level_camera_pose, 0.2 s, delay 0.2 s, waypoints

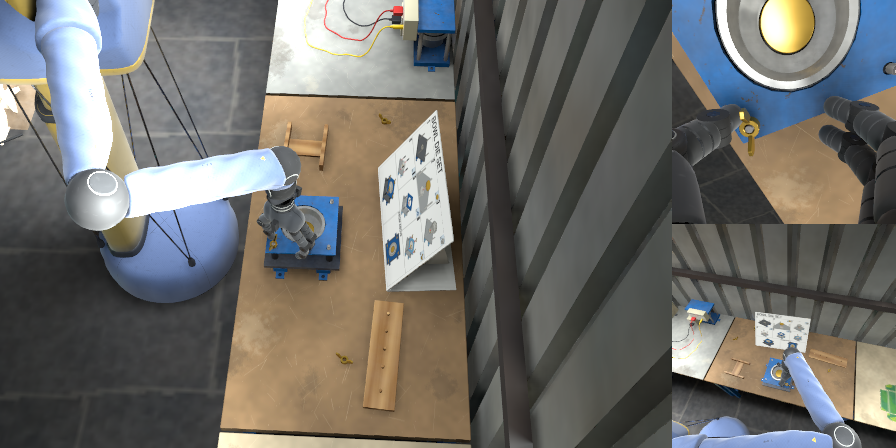R -141 1693 1020, 0 100 -1, 87 -1 -50, 75, tips 0 -50 177, 15 47 178, -15 47 178. Base. Camera 1811, -1 84 54, 100 1 0
R465923505500600499587499450075t500500500i500500500m500500500 B500500500

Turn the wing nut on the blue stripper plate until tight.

R470923496500600500588500453073t500501500m500499500
